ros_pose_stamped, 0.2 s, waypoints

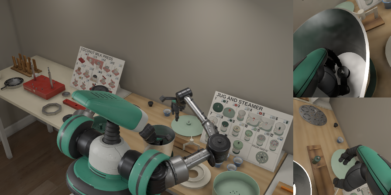R 571 2 196, 0 0 -100, 73 68 0, 44, tips 15 17 125, 24 76 126, 6 77 125, -10 40 66, -21 39 60. L 412 5 43, -7 -8 -99, -96 -28 9, 17, tips 16 -24 107, 17 -67 108, 6 -45 62, -10 -43 56, -22 -42 51. Base. Camera -666 -752 1234, 67 51 -54, 60 -80 -2
right_pose: {position: {x: 0.5708, y: 0.0023, z: 0.1956}, orientation: {x: -0.398, y: -0.917, z: 0.002, w: 0.000}}
right_gripper: {position: 0.0441}
right_thumb: {thumb_x: 0.0154, thumb_y: 0.0174, thumb_z: 0.1246}
right_index: {index_x: 0.0238, index_y: 0.0765, index_z: 0.1256}
right_middle: {middle_x: 0.0063, middle_y: 0.0765, middle_z: 0.1254}
right_ring: {ring_x: -0.0104, ring_y: 0.0402, ring_z: 0.0662}
right_little: {little_x: -0.0210, little_y: 0.0394, little_z: 0.0595}
left_pose: {position: {x: 0.4122, y: 0.0054, z: 0.0433}, orientation: {x: 0.799, y: -0.599, z: -0.004, w: 0.053}}
left_gripper: {position: 0.0169}
left_thumb: {thumb_x: 0.0158, thumb_y: -0.0241, thumb_z: 0.1074}
left_index: {index_x: 0.0172, index_y: -0.0672, index_z: 0.1077}
left_middle: {middle_x: 0.0062, middle_y: -0.0448, middle_z: 0.0624}
left_ring: {ring_x: -0.0104, ring_y: -0.0429, ring_z: 0.0561}
left_little: {little_x: -0.0220, little_y: -0.0418, little_z: 0.0513}
base: {forward: 0.0000, left: 0.0000, turn_left: 0.000}

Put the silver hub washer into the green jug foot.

right_pose: {position: {x: 0.5708, y: 0.0023, z: 0.1956}, orientation: {x: -0.399, y: -0.917, z: 0.001, w: 0.001}}
right_gripper: {position: 0.0438}
right_thumb: {thumb_x: 0.0153, thumb_y: 0.0177, thumb_z: 0.1246}
right_index: {index_x: 0.0238, index_y: 0.0767, index_z: 0.1256}
right_middle: {middle_x: 0.0063, middle_y: 0.0763, middle_z: 0.1254}
right_ring: {ring_x: -0.0106, ring_y: 0.0403, ring_z: 0.0663}
right_little: {little_x: -0.0213, little_y: 0.0398, little_z: 0.0595}
left_pose: {position: {x: 0.4122, y: 0.0053, z: 0.0370}, orientation: {x: 0.799, y: -0.598, z: -0.010, w: 0.061}}
left_gripper: {position: 0.0015}
left_thumb: {thumb_x: 0.0150, thumb_y: -0.0276, thumb_z: 0.1058}
left_index: {index_x: 0.0183, index_y: -0.0614, index_z: 0.1057}
left_middle: {middle_x: 0.0062, middle_y: -0.0448, middle_z: 0.0623}
left_ring: {ring_x: -0.0105, ring_y: -0.0432, ring_z: 0.0560}
left_little: {little_x: -0.0214, little_y: -0.0410, little_z: 0.0515}
base: {forward: 0.0001, left: 0.0001, turn_left: 0.000}
